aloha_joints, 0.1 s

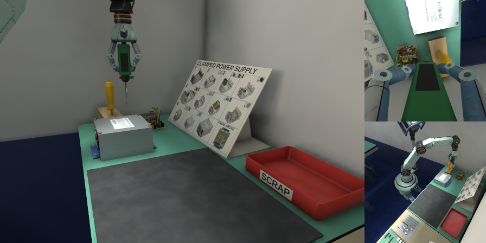R joints -45 23 62 -9 86 -95, 416 371 243, -1 0 -100, -77 64 0, 40, tips 0 -27 146, 27 17 146, -22 13 146. Torso joints 93. Base. Camera 247 -522 330, 39 87 -31, 91 -41 1
[-0.788, 0.406, 1.083, -0.155, 1.504, -1.659, 0.28, 0.000, -0.027, 0.146, 0.027, 0.017, 0.146, -0.022, 0.013, 0.146, 0.093, 0.000, 0.000, 0.000]

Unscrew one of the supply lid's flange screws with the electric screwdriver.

[-0.703, 0.339, 1.177, -0.147, 1.469, -1.738, 0.18, 0.000, 0.003, 0.131, -0.009, -0.008, 0.121, 0.011, -0.006, 0.123, 0.093, 0.000, 0.000, 0.000]
